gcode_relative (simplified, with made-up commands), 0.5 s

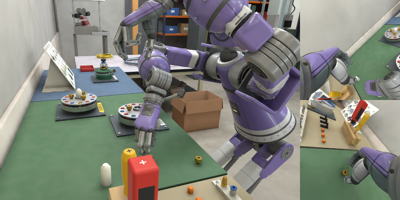R 514 211 52, 0 0 -100, 64 77 0, 40, tips 15 19 124, 23 74 125, 6 74 125, -10 40 66. L 556 203 343, 0 0 -100, -98 19 0, 44, tips 15 -17 124, 24 -77 126, 6 -76 125, -10 -40 66. Base. Camera 702 799 436, -28 -90 -34, -96 29 2

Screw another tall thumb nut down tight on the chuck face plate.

T1 G91 G1 X0.0 Y1.2 Z-27.8 A0.0 B0.0 C0.0 S24.1
T1 M100 (thumb) 0.0 8.2 -0.1
T1 M100 (index) -0.7 -6.7 1.2
T1 M100 (middle) 0.0 -9.8 0.0
T2 G91 G1 X0.0 Y0.0 Z0.0 A0.0 B0.0 C0.0 S44.2
